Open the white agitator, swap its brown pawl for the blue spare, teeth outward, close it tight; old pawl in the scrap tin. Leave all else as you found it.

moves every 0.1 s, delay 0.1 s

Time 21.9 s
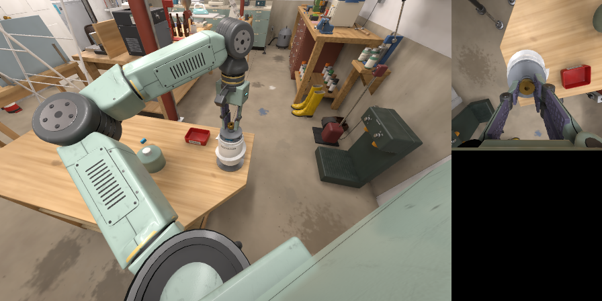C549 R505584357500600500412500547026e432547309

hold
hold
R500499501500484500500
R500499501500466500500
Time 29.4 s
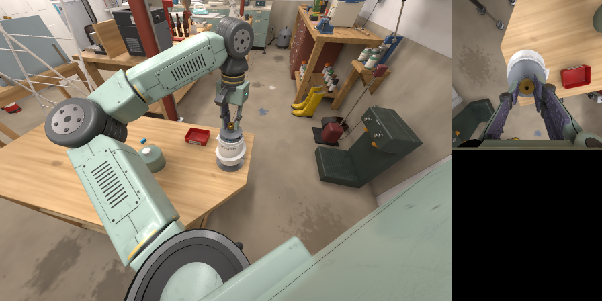C549 R505584357500600500412500547027e433551311

hold
R500500500500494500500
R500500500500479500500
R500500500500464500500e500483492
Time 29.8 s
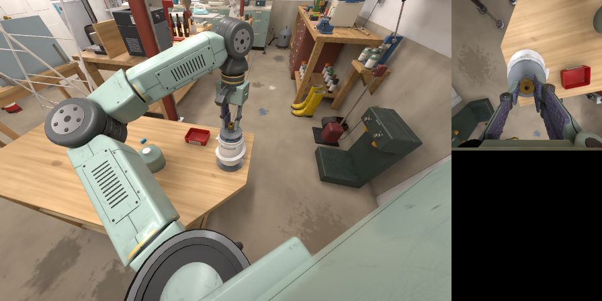C549 R505584357500600500410500544026e433550311

R500500500500454500500
R500499500500447500500
R500499500500445500500
R500499500500446500500e502490495
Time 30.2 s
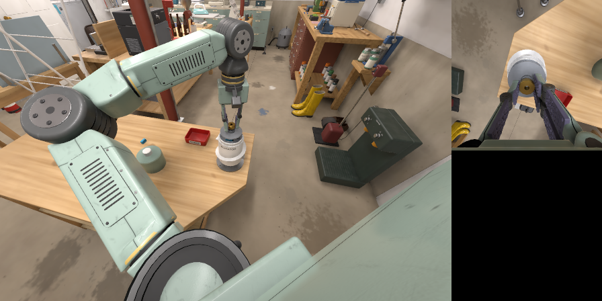C549 R505584357500600500402500479026e433543307

R500499500500446500500e501496498
R500499500500444500500e501500501
R500499500500444500500e500503502
R501499500500445500500e501500501
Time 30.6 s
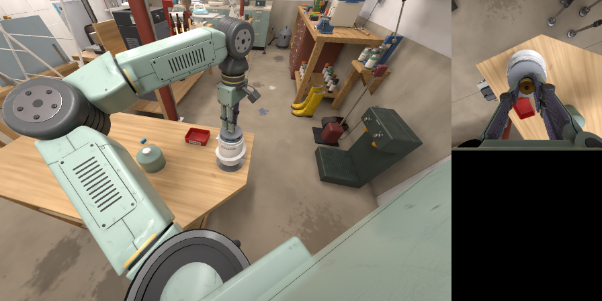C549 R505584357500600500449500414026e433539305

R501499500500445500500e501498500
R501499500500444499500e501497499
R501499500500446499500e500502501
R501498501500445500500e500501500
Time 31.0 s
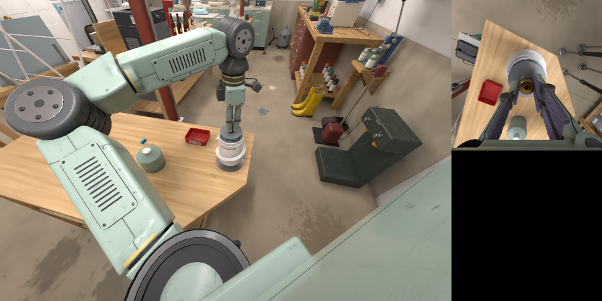C549 R505584357500600500539500408026e433540305

R501498501500444500500e500501501
R501498501500445499500e500497498
R501498501501445499500e500498499
R501498501501444500500e500501501
